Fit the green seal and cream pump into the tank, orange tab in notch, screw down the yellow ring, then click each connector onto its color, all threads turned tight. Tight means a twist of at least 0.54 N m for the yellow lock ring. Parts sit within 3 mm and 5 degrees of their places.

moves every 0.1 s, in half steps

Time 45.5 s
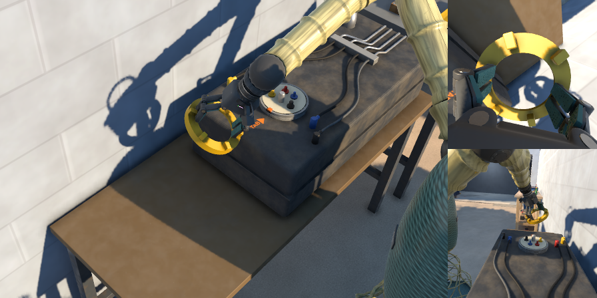C547 R507762516450586512413450498103e628684585

R576452573530466490500e602514537
R581462577530466482500e599518532
R583472577528466477500
R587482578517464463500
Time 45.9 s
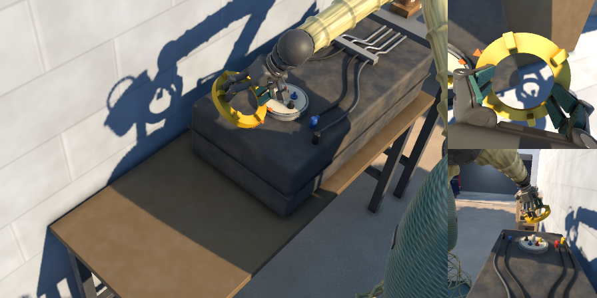C547 R526751534453586519416462461103e651688593

R589494581507466450500
R589502579496466444500
R590510577489466445500
R584518573485470454500
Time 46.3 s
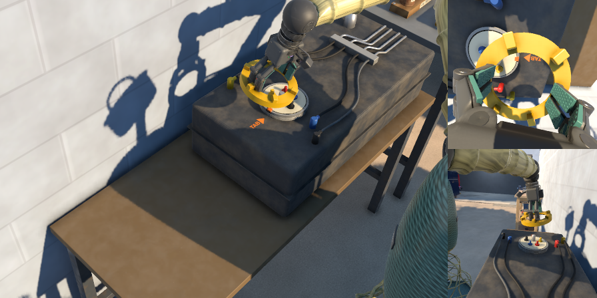C547 R544751550479597511420489440103e665697598

R572526566486474464500
R551534545490482478500
R532536526495490488500
R514526510500496494500
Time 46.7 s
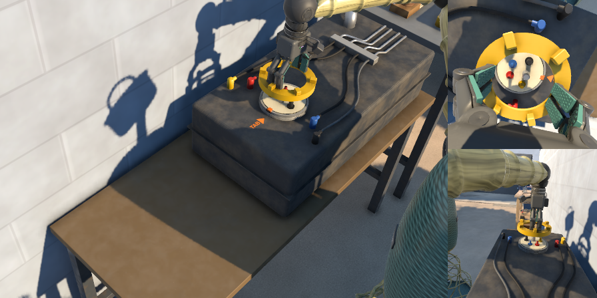C547 R558758563499600500432499427103e672707601

R504516501
hold
hold
hold
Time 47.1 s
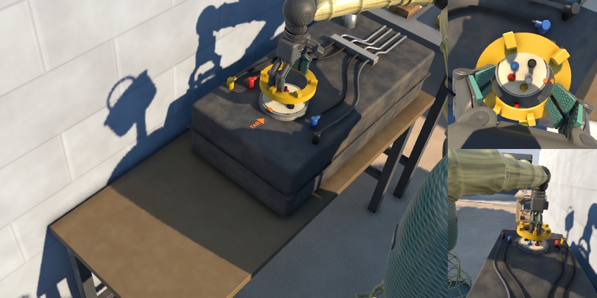C547 R559760563500600500432500427103e672707602

R498506499
R498516501
R498534501
R496552501
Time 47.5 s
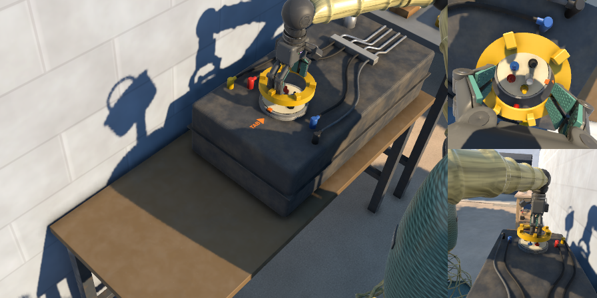C547 R558765563500600500432501427103e672708602

R498554501
R498546499
R500534500
R500524500
